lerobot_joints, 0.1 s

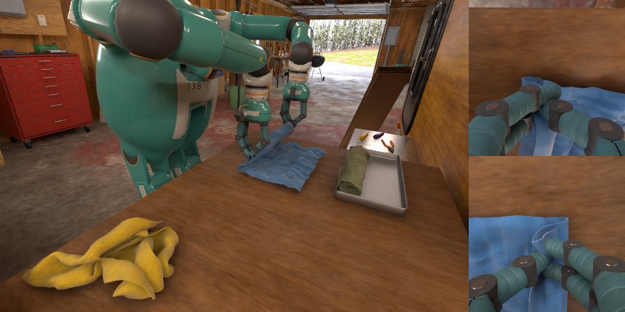R joints 84 43 -82 114 80 -80 -91, 361 -62 864, -1 0 -100, -100 1 1, 0, tips 0 -6 145, 12 4 146, -12 2 145. L joints 81 67 -82 120 -96 74 71, 381 202 880, 0 -1 -100, 100 -1 0, 0, tips 0 -2 143, 12 4 143, -12 -3 146. Torso joints 482. Base. Camera 653 -637 1138, -47 78 -41, 85 53 3
{"right_j1.pos": 84.1, "right_j2.pos": 42.7, "right_j3.pos": -81.7, "right_j4.pos": 113.6, "right_j5.pos": 80.4, "right_j6.pos": -80.0, "right_j7.pos": -90.6, "right_grip.pos": 0, "right_thumb_x.pos": 0.0, "right_thumb_y.pos": -6.0, "right_thumb_z.pos": 144.8, "right_index_x.pos": 11.5, "right_index_y.pos": 4.3, "right_index_z.pos": 146.1, "right_middle_x.pos": -11.5, "right_middle_y.pos": 2.1, "right_middle_z.pos": 145.5, "left_j1.pos": 81.3, "left_j2.pos": 67.3, "left_j3.pos": -82.1, "left_j4.pos": 120.3, "left_j5.pos": -96.2, "left_j6.pos": 74.4, "left_j7.pos": 70.8, "left_grip.pos": 0, "left_thumb_x.pos": 0.0, "left_thumb_y.pos": -2.0, "left_thumb_z.pos": 142.8, "left_index_x.pos": 11.5, "left_index_y.pos": 4.3, "left_index_z.pos": 143.4, "left_middle_x.pos": -11.5, "left_middle_y.pos": -2.6, "left_middle_z.pos": 145.8, "t1.pos": 481.7, "forward.pos": 0.0, "left.pos": 0.0, "turn_left.pos": 0.0}

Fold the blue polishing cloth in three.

{"right_j1.pos": 83.6, "right_j2.pos": 42.3, "right_j3.pos": -82.0, "right_j4.pos": 111.4, "right_j5.pos": 79.9, "right_j6.pos": -79.4, "right_j7.pos": -92.4, "right_grip.pos": 0, "right_thumb_x.pos": 0.0, "right_thumb_y.pos": 21.9, "right_thumb_z.pos": 126.9, "right_index_x.pos": 11.5, "right_index_y.pos": -17.1, "right_index_z.pos": 134.0, "right_middle_x.pos": -11.5, "right_middle_y.pos": -17.8, "right_middle_z.pos": 133.9, "left_j1.pos": 80.4, "left_j2.pos": 65.7, "left_j3.pos": -82.5, "left_j4.pos": 117.1, "left_j5.pos": -97.2, "left_j6.pos": 73.6, "left_j7.pos": 69.2, "left_grip.pos": 0, "left_thumb_x.pos": 0.0, "left_thumb_y.pos": -24.4, "left_thumb_z.pos": 127.0, "left_index_x.pos": 11.5, "left_index_y.pos": 19.4, "left_index_z.pos": 134.4, "left_middle_x.pos": -11.5, "left_middle_y.pos": 19.0, "left_middle_z.pos": 133.4, "t1.pos": 481.7, "forward.pos": 0.0, "left.pos": 0.0, "turn_left.pos": 0.0}
